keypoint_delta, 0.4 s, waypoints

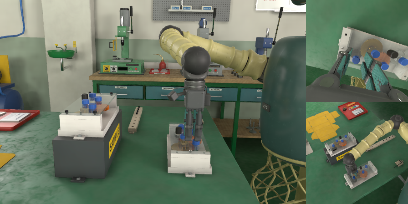R 132 308 817, 1 100 0, 4 0 100, 36. Base. Camera 1271, 0 25 97, 100 -2 0

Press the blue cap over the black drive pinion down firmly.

R500514500499501501499500501 B501500500
